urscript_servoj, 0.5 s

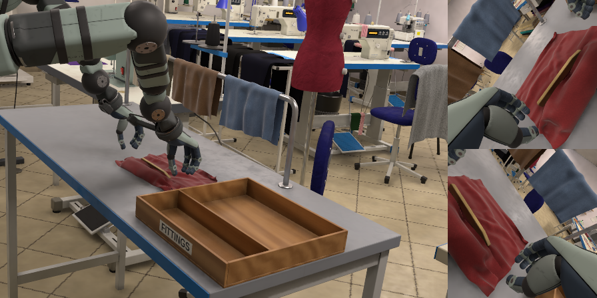R joints 107 27 46 98 32 22 -33, 574 -138 874, 2 0 -100, 99 16 2, 21, tips 12 23 104, 18 56 105, 3 56 105, -11 57 102. L joints 111 14 41 99 35 21 -14, 556 89 872, -1 -1 -100, -100 9 1, 21, tips 12 -22 105, 18 -56 105, 3 -56 105, -10 -56 102. Torso joints 749. Base. Camera -175 -1245 1354, 59 75 -30, 80 -60 9
servoj([1.8736, 0.4689, 0.8016, 1.7029, 0.5658, 0.3882, -0.5738]) # right
rq_move(188) # right
set_thumb([0.012, 0.023, 0.104]) # right
set_index([0.018, 0.056, 0.105]) # right
set_middle([0.003, 0.056, 0.105]) # right
set_ring([-0.011, 0.057, 0.102]) # right
servoj([1.9413, 0.2388, 0.7106, 1.7218, 0.6098, 0.3726, -0.2448]) # left
rq_move(188) # left
set_thumb([0.012, -0.022, 0.105]) # left
set_index([0.018, -0.056, 0.105]) # left
set_middle([0.003, -0.056, 0.105]) # left
set_ring([-0.010, -0.056, 0.102]) # left
set_torso([0.749])
set_base([0.000, 0.000, 0.0000])

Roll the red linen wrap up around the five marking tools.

servoj([1.7888, 0.3640, 0.8187, 1.6527, 0.5951, 0.5073, -0.4440]) # right
rq_move(189) # right
set_index([0.018, 0.057, 0.105]) # right
servoj([1.8824, 0.2143, 0.6946, 1.6913, 0.5943, 0.4103, -0.2286]) # left
rq_move(186) # left
set_thumb([0.012, -0.023, 0.104]) # left
set_index([0.017, -0.056, 0.105]) # left
set_ring([-0.010, -0.057, 0.102]) # left
